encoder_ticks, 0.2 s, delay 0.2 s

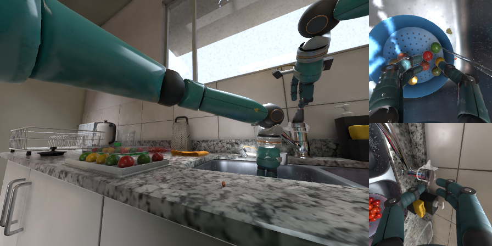R joints 137 59 -81 90 62 -73 68, 717 -111 372, 82 0 -57, 57 -1 82, 21, tips 0 -20 145, 12 19 147, -12 19 147. L joints 127 32 -98 67 -82 74 43, 628 13 72, 16 6 -99, 94 -32 13, 31, tips 0 24 146, 12 -24 147, -12 -23 146. Torso joints 350. Base. Head 29 -9. Camera 165 41 227, 86 48 15, 49 -87 0
3607,2715,1131,3068,2756,1220,2816,21,0,-20,145,12,19,147,-12,19,147,3494,2416,937,2812,1110,2891,2534,31,0,24,146,12,-24,147,-12,-23,146,350,0,0,2048,2379,1947

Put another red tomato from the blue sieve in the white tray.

3607,2715,1131,3068,2756,1220,2816,22,0,-20,145,12,18,146,-12,18,146,3459,2413,923,2810,1085,2857,2537,30,0,24,146,12,-23,147,-12,-23,146,350,0,0,2048,2379,1947
